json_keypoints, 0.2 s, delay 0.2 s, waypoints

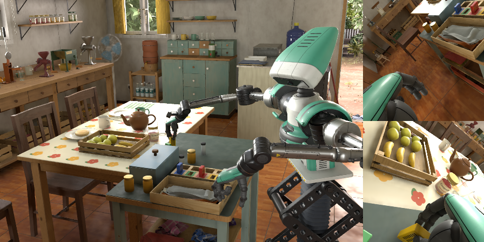R 597 -566 872, 0 -1 -100, 63 -77 1, 11, tips 15 31 124, 24 58 126, 6 57 126, -10 42 57, -22 41 53. L 413 417 1003, 0 -1 -100, -78 63 0, 57, tips 15 -11 124, 24 -83 125, 6 -83 125, -10 -40 66, -22 -39 59. Base. Camera 590 1484 1594, -2 -96 -29, -100 3 -2
{"right": {"points": [596.3, -565.0, 992.5, 586.6, -553.5, 872.4, 606.4, -577.8, 872.6], "thumb": [15.4, 31.2, 124.1], "index": [24.1, 58.0, 125.5], "middle": [5.6, 57.0, 125.7], "ring": [-9.7, 41.7, 57.1], "little": [-21.7, 41.2, 52.6]}, "left": {"points": [413.1, 417.6, 1122.8, 382.6, 440.6, 1002.8, 442.5, 392.6, 1002.9], "thumb": [14.6, -11.0, 124.3], "index": [23.8, -82.6, 125.3], "middle": [6.4, -82.9, 125.4], "ring": [-9.8, -40.0, 66.1], "little": [-21.6, -38.7, 59.2]}, "base": [0.0, 0.0, 0.000]}

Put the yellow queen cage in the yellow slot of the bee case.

{"right": {"points": [593.9, -563.7, 1026.7, 587.9, -556.6, 906.7, 600.6, -572.1, 906.8], "thumb": [16.9, 44.8, 120.5], "index": [22.9, 52.0, 123.5], "middle": [6.2, 50.4, 122.3], "ring": [-9.8, 41.8, 56.4], "little": [-21.6, 42.0, 51.3]}, "left": {"points": [412.7, 417.9, 1123.1, 382.8, 440.9, 1003.0, 441.8, 392.8, 1003.2], "thumb": [14.8, -11.5, 124.3], "index": [23.8, -82.8, 125.3], "middle": [6.4, -83.1, 125.4], "ring": [-9.9, -41.0, 65.7], "little": [-21.1, -38.8, 58.5]}, "base": [0.0, -0.1, 0.001]}
